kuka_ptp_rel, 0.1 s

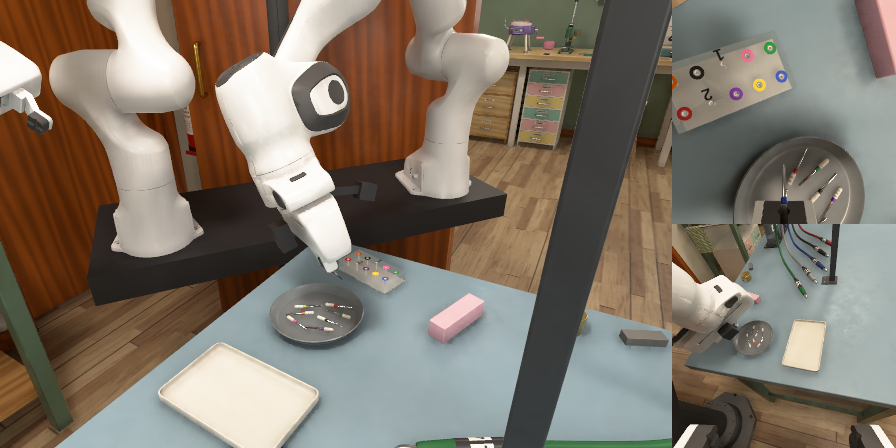R joints -27 -21 -8 147 55 71 73, 458 -467 281, 41 70 -59, 77 -61 -19, 80. L joints 68 35 -16 100 -14 53 -25, 476 -130 69, 22 30 -93, 97 -2 22, 4. Camera 988 -319 404, -83 33 -45, 38 93 -1

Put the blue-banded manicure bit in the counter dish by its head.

L: PTP_REL {A1 -0.17, A2 1.84, A3 0.66, A4 -2.97, A5 -0.42, A6 3.03, A7 -2.72}
L: GRIP(0.4)
